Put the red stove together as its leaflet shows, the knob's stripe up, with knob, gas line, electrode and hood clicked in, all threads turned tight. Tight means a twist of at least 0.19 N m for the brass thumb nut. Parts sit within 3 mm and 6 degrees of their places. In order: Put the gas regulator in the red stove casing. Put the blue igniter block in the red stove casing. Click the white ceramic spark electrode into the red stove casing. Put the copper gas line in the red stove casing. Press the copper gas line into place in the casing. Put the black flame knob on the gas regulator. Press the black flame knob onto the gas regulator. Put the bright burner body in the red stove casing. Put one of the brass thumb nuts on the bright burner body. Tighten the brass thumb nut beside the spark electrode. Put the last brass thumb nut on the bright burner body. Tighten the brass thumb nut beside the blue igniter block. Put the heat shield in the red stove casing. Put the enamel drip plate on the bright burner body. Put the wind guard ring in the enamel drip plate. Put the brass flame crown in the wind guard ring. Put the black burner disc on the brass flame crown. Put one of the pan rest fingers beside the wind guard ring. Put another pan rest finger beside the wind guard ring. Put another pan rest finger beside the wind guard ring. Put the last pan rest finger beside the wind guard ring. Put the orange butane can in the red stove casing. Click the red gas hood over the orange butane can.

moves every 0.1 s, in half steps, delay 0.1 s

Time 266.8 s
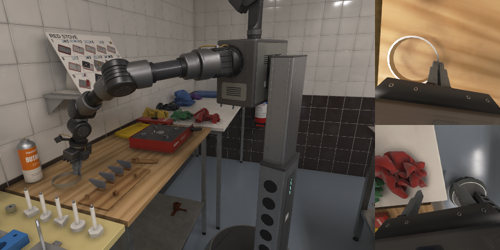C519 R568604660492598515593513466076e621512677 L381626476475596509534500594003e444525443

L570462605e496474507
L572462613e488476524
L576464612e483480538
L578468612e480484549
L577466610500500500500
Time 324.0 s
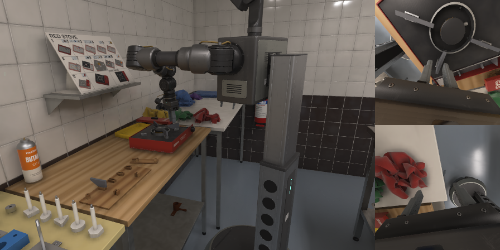C519 R568605660492599515593513466076e621511677 L473601571508600503443502582026e440510515

L429488374488432493500e467476370
L431496374488430495500e473500362
L432502373488430495500e484504364
L435510375487432497500e492506370
L435516375487432497500e501510375
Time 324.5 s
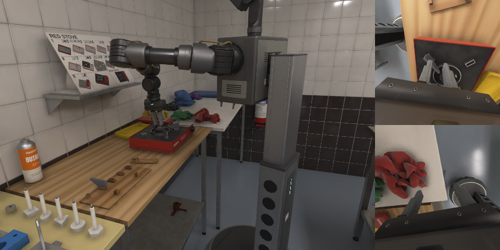C519 R568605660492598515593513466076e621511677 L456599540512599500407511536026e435508482

L437520374487432499500e509512380
L436522372487432499500
L438524372487434499500
L440528371487436499500
L441528373488438501500
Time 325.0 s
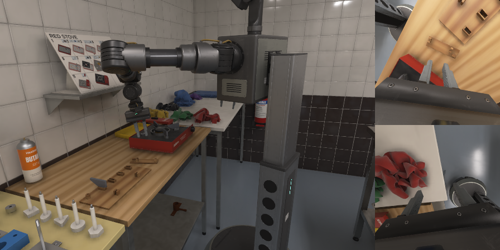C519 R568605660492598515593513466076e621511677 L440605509515599497403514478026e439512453

L441528373488438501500
L441528373488440501500
L439528374485440500500
L441528373485442500500
L442526379486444502500
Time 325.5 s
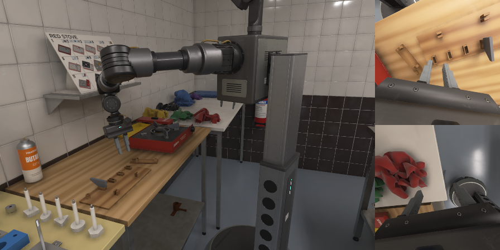C519 R568604660492598515593513466076e621511677 L426612477517598495428509431026e446516437

L447524388488450501500
L453522403490456501500
L460520415490462501500
L468522436492472502500
L478524456494480502500
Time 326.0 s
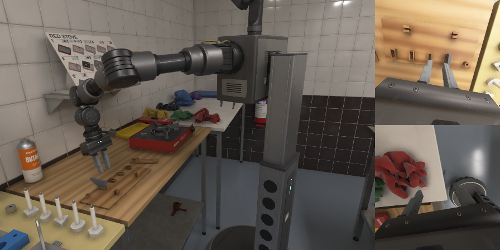C519 R568604660492598515593513466076e621511677 L414617452520598493460502408026e448519435

L487516476496490501500
L496506493
L500500500
hold
hold
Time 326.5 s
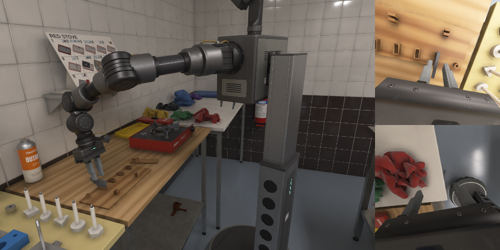C519 R568605660492598515593513466076e621511677 L412620448520598492466500406026e447521436

L502518501e500514500
L504536505
L505542503502502499500
L502530501
L502518499
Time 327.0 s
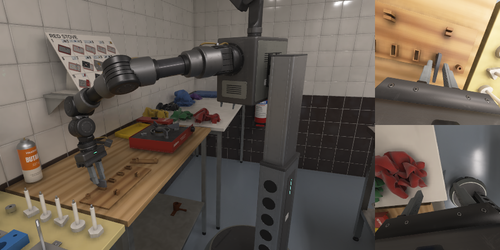C519 R568604660492598515593513466076e621511677 L412626448520598493465500406026e447524437

hold
hold
L500500500
hold
L500500500500500500474
hold
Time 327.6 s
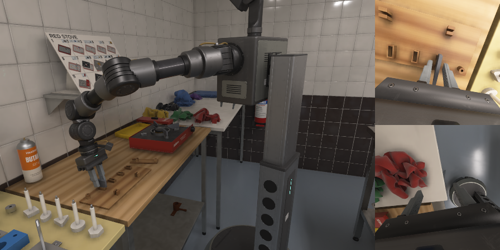C519 R568605660492598515593513466076e621511677 L413628448520598493465500406026e447525437

hold
hold
hold
hold
L501488502500502500500
L503468510501504502500
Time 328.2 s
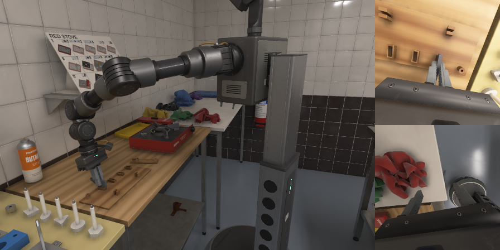C519 R568605660492598515593513466076e621511677 L413627448520598493465500407007e447525437

L506456531503516503500
L515458564507536504500
L522466596507554504500
L525472614508564506500
L525474622508568506500
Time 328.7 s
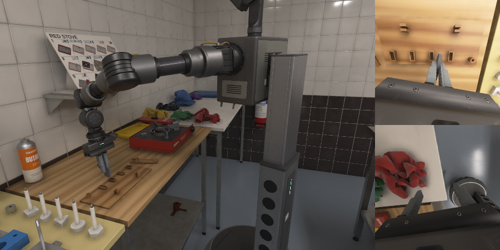C519 R568604660492598515593513466076e621511677 L416618465513599492437502423007e447520436

L525474622508570506500e478486541
L526476617507570504500e473486553
L525476615505572505500e473486561
L526478613504572505500e473488567
L525476614504572505500e468486575
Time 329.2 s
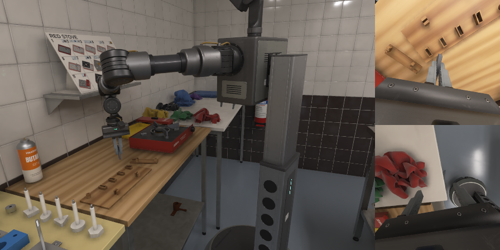C519 R568604660492598515593513466076e621511677 L422612494503600492404501474007e441517449

L524478612501570504500e474482586
L524478612499570504500e474470596
L525482609499570504500e481472605
L526482613497572505500e486474608
L527482615497572503500e492480614
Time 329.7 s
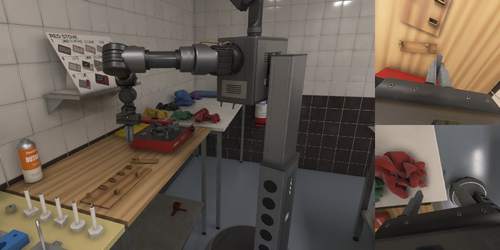C519 R568605660492598515593513466076e621511677 L428608522494600493406497534007e435512473

L525482615495570504500
L525484615495568504500
L525492607495564504500
L522490598495556504500
L520492588495550504500
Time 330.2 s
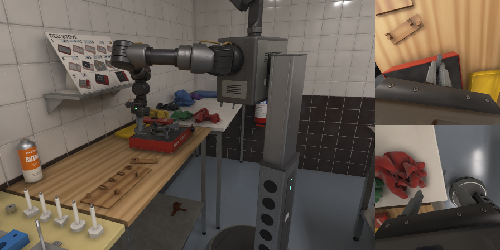C519 R568605660492598515593513466076e621511677 L434605549488599493439498579007e437509500

L516502568495540504500
L511516549497528503500
L505520528498516501500
L501512510500506500500
L500502500
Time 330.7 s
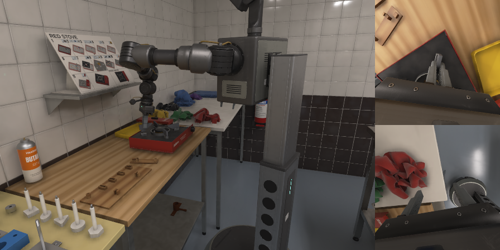C519 R568605660492598515593513466076e621511677 L437607560485599493457500590007e440510512

hold
hold
hold
hold
L500500500
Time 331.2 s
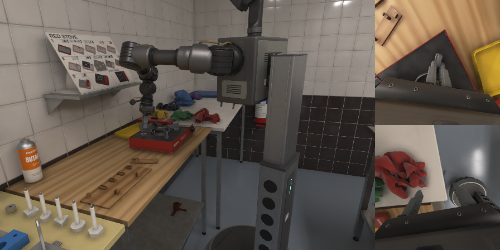C519 R568605660492598515593513466076e621511677 L437607560484599493457500590007e440510512

L499504498
L501506498
L502510499
L500510500
L500510500
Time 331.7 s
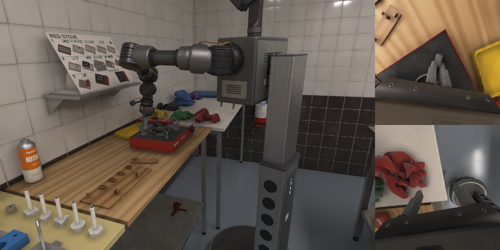C519 R568605660492598515593513466076e621511677 L437609560485599493457500590007e440511513

L500510500
L500510500e502498506
L500510500e502500506
L500510500
L500512500
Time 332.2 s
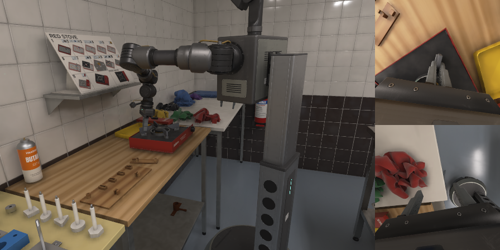C519 R568605660492598515593513466076e621511677 L437612560485599493457500590007e440512513

L500510500
L499508498
hold
L499498498
hold
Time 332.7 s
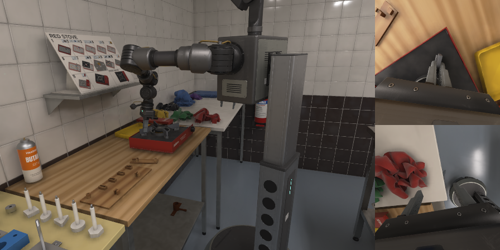C519 R568605660492598515593513466076e621511677 L437613560484598493457500590007e440513514

hold
L500500500
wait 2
L499500502
hold
L499500502
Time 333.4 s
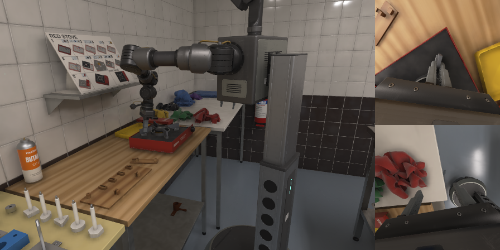C519 R568605660492598515593513466076e621511677 L437613560485599493457500590007e440513514

hold
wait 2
L499500502500502500540
L499500502500502500540
L499500502501500502540
L500500500501500502540
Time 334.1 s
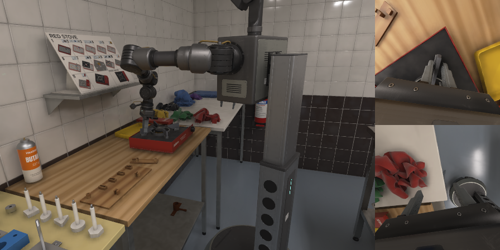C519 R568605660492598515593513466076e621511677 L437613560484598493457500590036e440513514

L501500498500500500540
L501500498500500500540
L499500498500500500540
L500500500500500500540
L500500500500500500540
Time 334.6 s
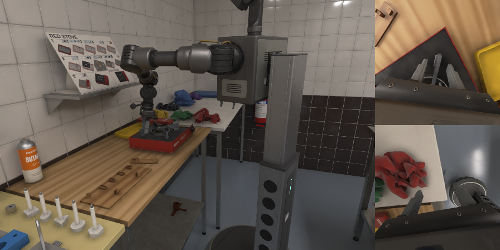C519 R568605660492598515593513466076e621511677 L437613560484598493458500591058e440513514

L500500500500500500533
hold
hold
L502496499
L502478501
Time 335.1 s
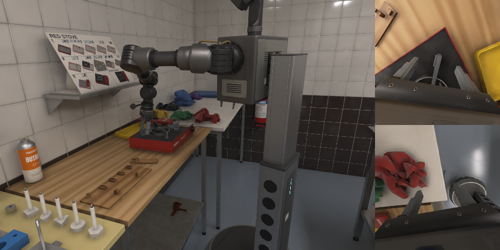C519 R568605660492598515593513466076e621511677 L437613560484598493458500591091e440513514

L499456498500498500500
L477456475506482507500
L450470445514464515500
L424488419522448519500
L411496408526442520500e479502383
